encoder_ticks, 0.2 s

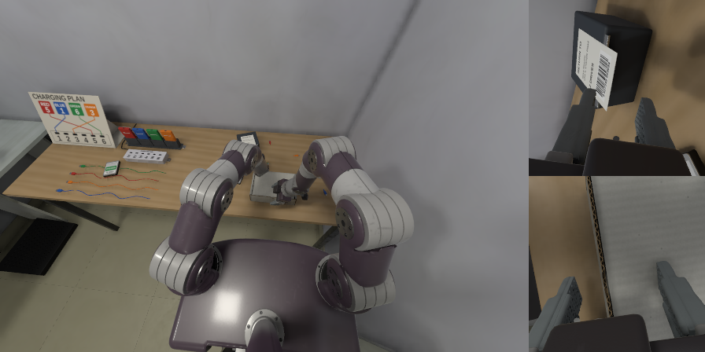R joints -16 31 57 82 -67 -22 -7, 422 -7 75, 21 42 -88, 97 -1 22, 74. L joints -17 61 35 60 51 -41 -113, 655 128 97, 80 29 -53, -50 -16 -85, 40. Torso joints 800. Base. Camera 12 6 863, 55 5 -84, 9 -100 0
1871,2397,2691,2981,1281,1793,1966,74,1857,2739,2451,2728,2632,1585,763,40,800,0,0,2048

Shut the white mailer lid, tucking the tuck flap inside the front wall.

1871,2409,2681,2982,1271,1793,1978,74,1858,2741,2449,2727,2634,1586,760,40,799,0,0,2048
